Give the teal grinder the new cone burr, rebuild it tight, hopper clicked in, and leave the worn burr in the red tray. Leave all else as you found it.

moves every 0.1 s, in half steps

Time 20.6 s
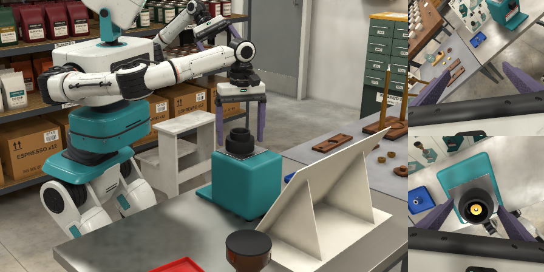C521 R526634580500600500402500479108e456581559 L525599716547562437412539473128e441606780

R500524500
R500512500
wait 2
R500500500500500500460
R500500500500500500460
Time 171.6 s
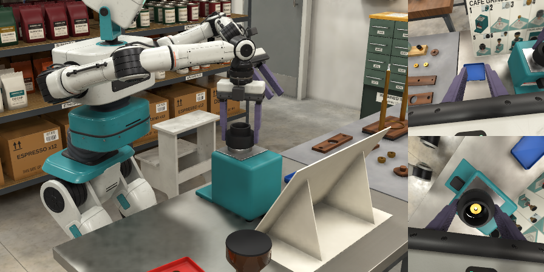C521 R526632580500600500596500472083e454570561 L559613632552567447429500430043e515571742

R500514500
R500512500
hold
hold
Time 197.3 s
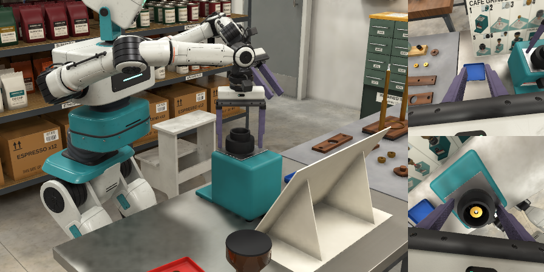C521 R526636580500600500400500504105e453564564 L559613632552567447429500430043e515571742

R500462500
R500442500500500500523
R498434499498498499500
R497444486495492496500
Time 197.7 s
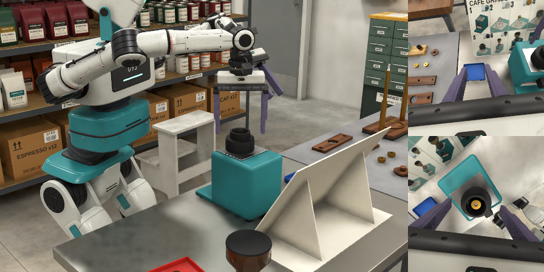C521 R526623580501600499400501503127e452560566 L559613632552567447429500430043e515571742

R494468464492484493500
R490496435486476491500
R486518410480466486500
R485528396476460483500e437486434
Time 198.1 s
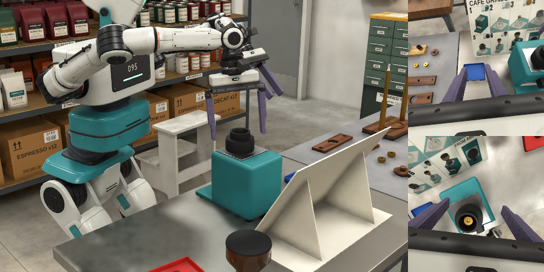C521 R524623564511599488402509481128e444556558 L559613632552567447429500430043e515571742

R484534394476460483500
R483536396476460483500
R483536396476460483500
R485536396475460482500
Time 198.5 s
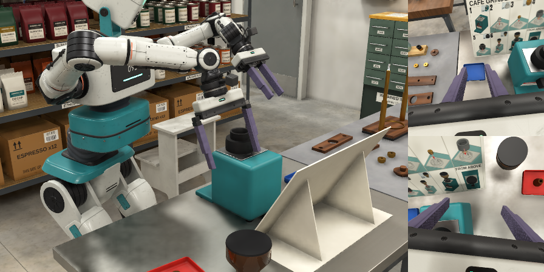C521 R520631540530592477415515450128e429557543 L559613632552567447429500430043e515572742

R486536399475458482500
R485536401476458483500
R483536400477460481500e419560442
R483534402477460481500e415572447
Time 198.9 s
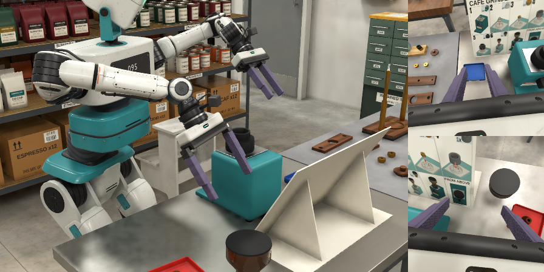C521 R516639519550582474438514423128e412566530 L559613632552567447429500430043e515572742

R483532400475460482500e419570460
R485532403475460482500
R484532405476460483500
R484526415480464484500
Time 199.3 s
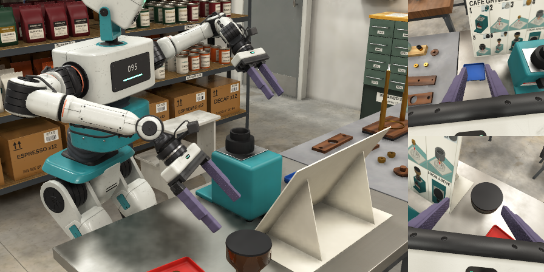C521 R513646497568570478465505406128e396580523 L559613632552567447429500430043e515572742

R487518436483474487500
R494510459488484491500
R498504482
hold
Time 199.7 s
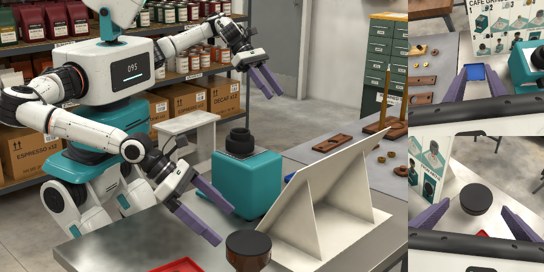C521 R512648490574565481475500403128e392586522 L559613632552567447429500430043e515572742

hold
hold
R518516496
R537534492
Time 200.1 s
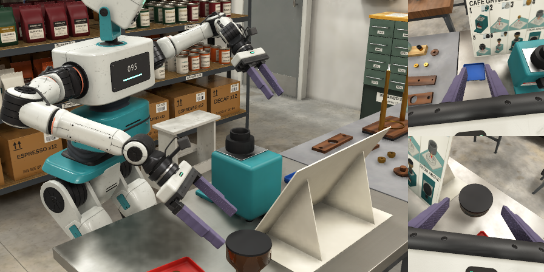C521 R514650490573565481475500403128e394586522 L559613632552567447429500430043e515572742

R551550489
R557552485
R554550486
R550544486
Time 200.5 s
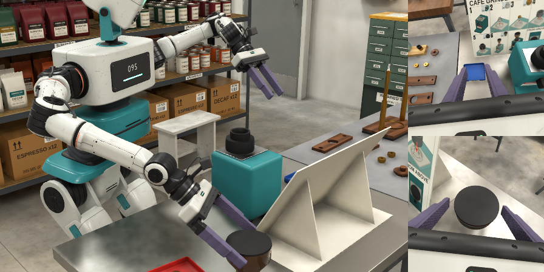C521 R526661487573565481475500403128e408593524 L559613632552567447429500429043e515571742

R538532489
R524522494
R512510496
hold
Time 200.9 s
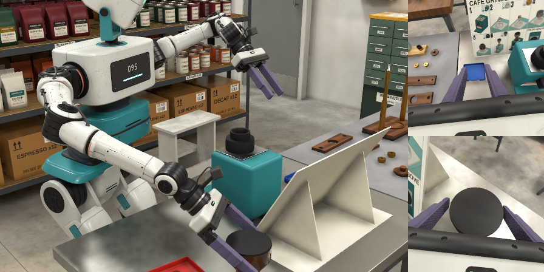C521 R530666485573565481475500403128e415598526 L559613632552567447429500430043e515571742

hold
R500498500500500500460
R500500500500500500460
R500500500500500500460
hold
R500500500500500500460
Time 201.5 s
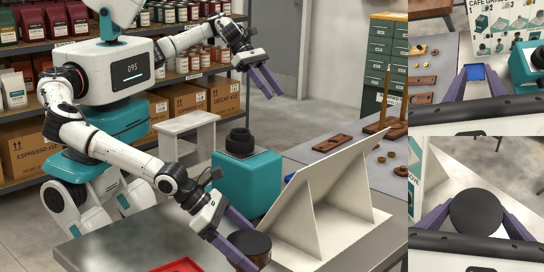C521 R531665485573565481475500403105e415598526 L559613632552567447429500430043e515572742

R500500500500500500490
R500496500500500500490
R500480500500500500490
R500460500
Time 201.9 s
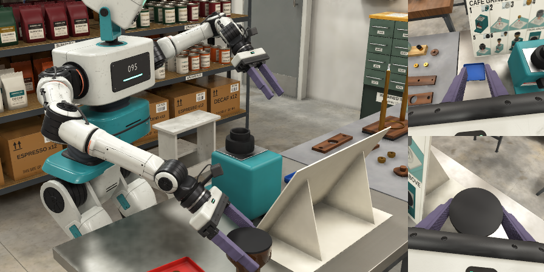C521 R531663485573565481475500403105e415597526 L559613632552567447429500430043e515572742

R500452500
R498456499
R498474499
R500492500
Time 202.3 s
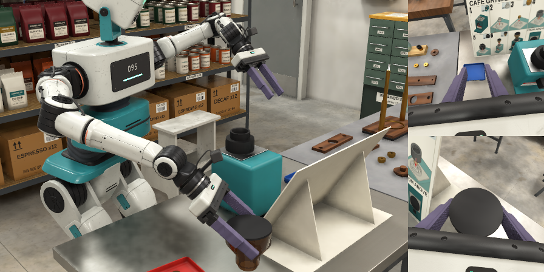C521 R530655485573565481475500403105e413593525 L559613632552567447429500430043e515572742

hold
hold
R490480509500498500500
R482460521500496500500e470466493
R472438535500494500500
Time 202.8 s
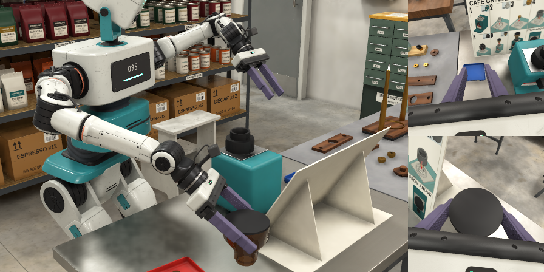C521 R529651487574565482476500403105e410589525 L559613632552567447429500430043e515572742

R468426548500492500500
R469420557500490500500
R472420564500490500500
R478422571502490501500
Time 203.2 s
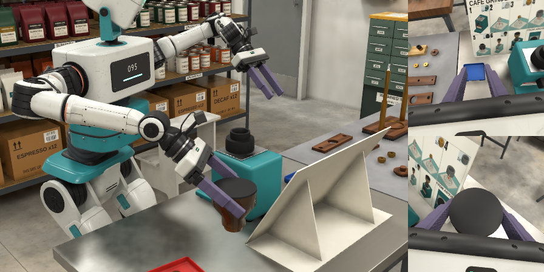C521 R522634499575565486482499402104e398581524 L559613632552567447429500430043e515572742

R483426575502490501500
R490430579500490500500
R493434583500490500500e486466508
R498438587502492501500
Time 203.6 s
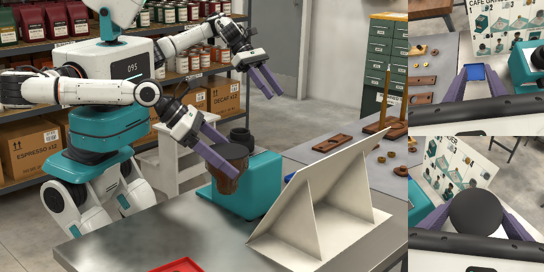C521 R519619516576565491489500401105e393574525 L559613632552567447429500430043e515572742

R503442591500492500500
R507448592499490502500
R510452595500490500500
R515458597500490500500
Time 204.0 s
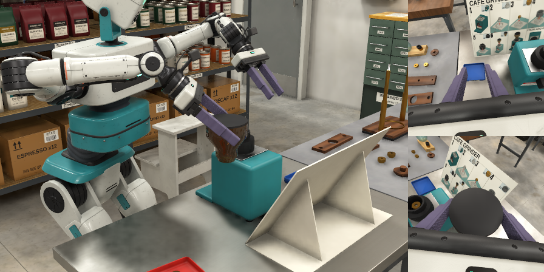C521 R520607536576565496495500400105e395568527 L559613632552567447429500430043e515572742

R519462599500490500500e532462518
R521468599502490501500
R524472598502492501500
R527480600500492500500
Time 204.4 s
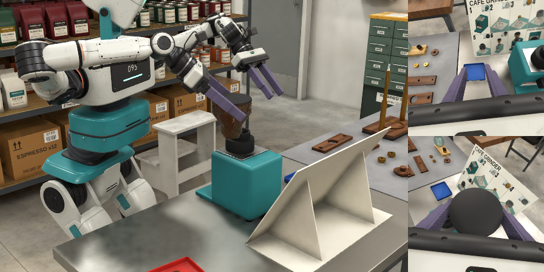C521 R525600558576565502502500400105e404560531 L559613632552567447429500430043e515572742

R530488598501490498500e551468529
R530502592501490498500
R527516578500492500500
R516526549
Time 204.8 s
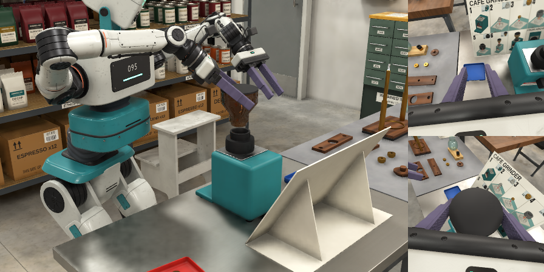C521 R532601578575565506508500400105e415554537 L559613632552567447429500429043e515571742

R506528519
R500518504501498498500
R500506500
hold
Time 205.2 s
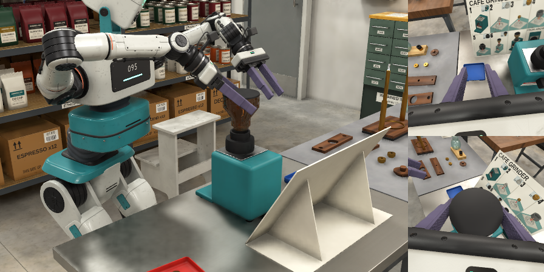C521 R533605580576565507510500400105e417555537 L559613632552567447429500430043e515571742

hold
hold
R500502500
R498508499
R498510499
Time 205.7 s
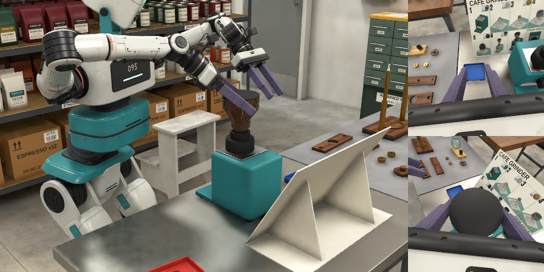C521 R532606580576565507509500400105e417556537 L559613632552567447429500430043e515571742

R500510500
R500510500
R500510500
R500510500
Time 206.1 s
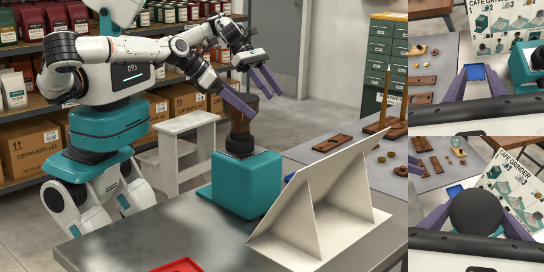C521 R532608580576565507510500400105e417556537 L559613632552567447429500430043e515571742

R500510500
hold
hold
R500508500
R500516500
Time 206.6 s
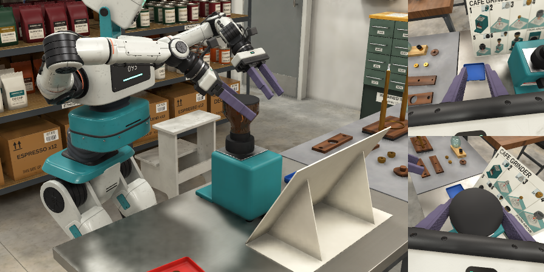C521 R532609580576565507509500400105e417557537 L559613632552567447429500430043e515571742

R500524500499500502500
R500530500
Re506500502
hold
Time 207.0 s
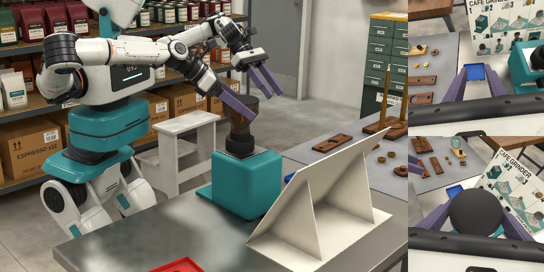C521 R532609580577564508509500400105e417557536 L559613632552567447429500430043e515571742

R500520500
R500510500
R500502500
R500494500
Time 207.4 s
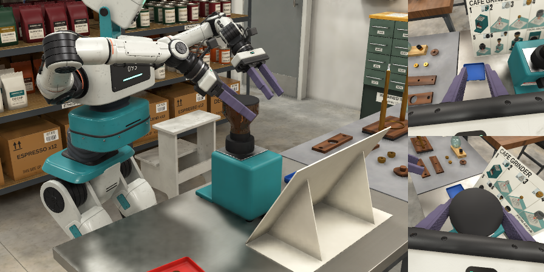C521 R532609580576565507510500400105e417557537 L559613632552567447429500430043e515571742

R502492501
R502490501
hold
hold
R500498500500500500500
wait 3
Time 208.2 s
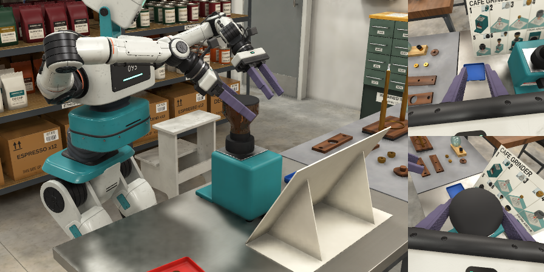C521 R532609580575565507510500400104e418557537 L559613632552567447429500430043e515571742

R500500500
hold
hold
hold
R500500500500500500520
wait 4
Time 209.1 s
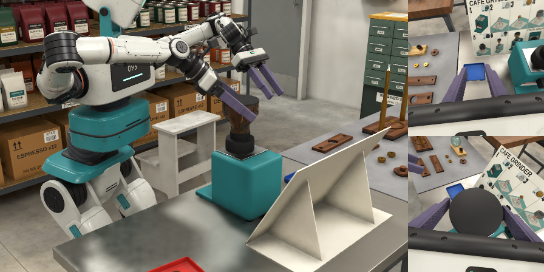C521 R532609580575565507510500400125e418557537 L559613632552567447429500430043e515571742

hold
R496496500500500500503 L500500500500500500540
R484480498 L500500500500500500540
R465462498498500499500 L500500500500500500540
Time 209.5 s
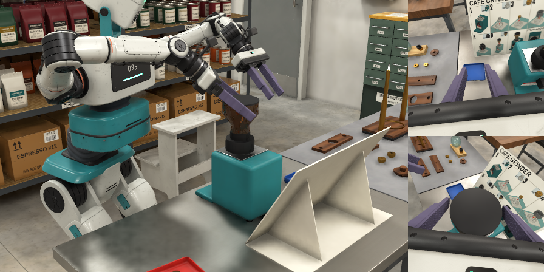C521 R531607580575565507509500400127e416556536 L559613632552567447429500430043e515571742

R444448496 L500500500500500500540
R430438493500500500500 L500500500500500500540
R424434491 L500500500500500500540
R424434491e428492493 L500500500500500500525
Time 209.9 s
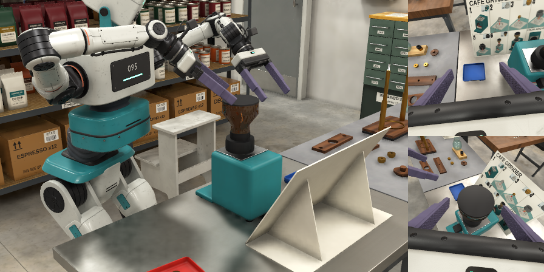C521 R517594579576565507509500400127e402554534 L559613632552567447429500430123e515571742

R424436493
R429440495
R444454494
R463468497
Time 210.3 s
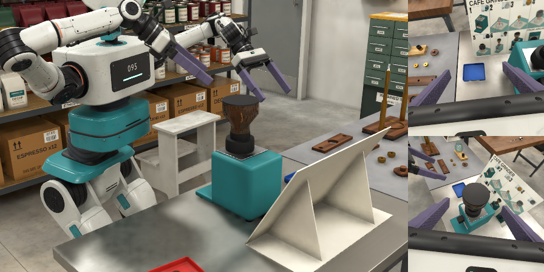C521 R502582577576565507509500400127e389554533 L559613632552567447429500430128e515571742

R481484499 L500500500
hold
hold
hold
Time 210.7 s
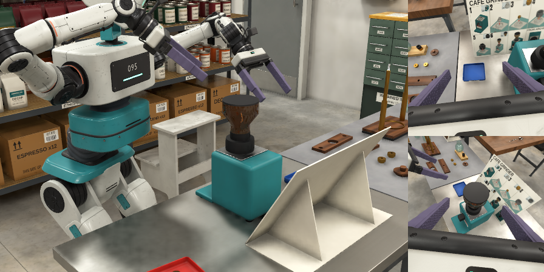C521 R499580577576565507510500400127e387555533 L559613632552567447429500430128e515571742

hold
hold
hold
hold
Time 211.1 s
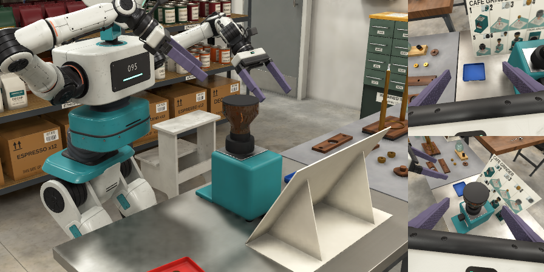C521 R499580577576565507510500400127e387554533 L559613632552567447429500430128e515571742

hold
hold
hold
hold
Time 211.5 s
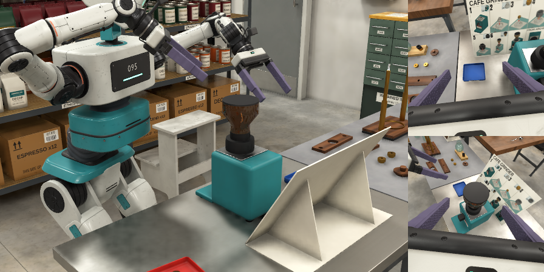C521 R499580577576565507510500400127e387554533 L559613632552567447429500430128e515571742

done
